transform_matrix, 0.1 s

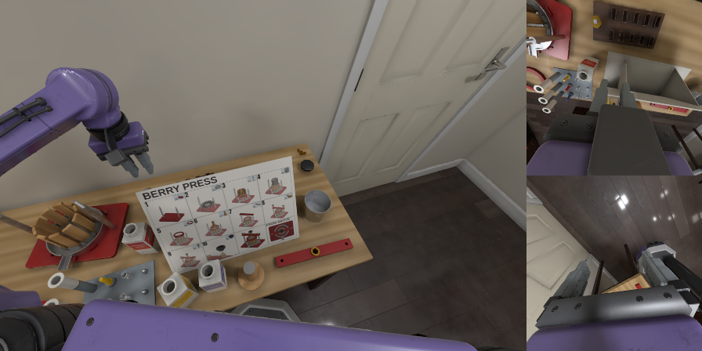R 450 -670 354, 0 0 -100, -100 6 0, 94. L 413 341 302, 0 0 -100, 40 -92 0, 25. Base. Head 6 54. Camera 122 7 722, 58 6 -81, 10 -100 0
right matrix: -0.057 -0.998 -0.001 0.450 -0.998 0.057 0.003 -0.670 -0.003 0.001 -1.000 0.354; gripper: 0.094
left matrix: 0.918 0.396 -0.001 0.413 0.396 -0.918 0.004 0.341 0.001 -0.004 -1.000 0.302; gripper: 0.025
base: 0.000 0.000 0.000
head: 0.098 0.948

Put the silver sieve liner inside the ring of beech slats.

right matrix: -0.057 -0.998 -0.001 0.450 -0.998 0.057 0.004 -0.670 -0.004 0.001 -1.000 0.354
left matrix: 0.960 0.281 0.000 0.427 0.281 -0.960 -0.004 0.257 -0.001 0.004 -1.000 0.308; gripper: 0.032
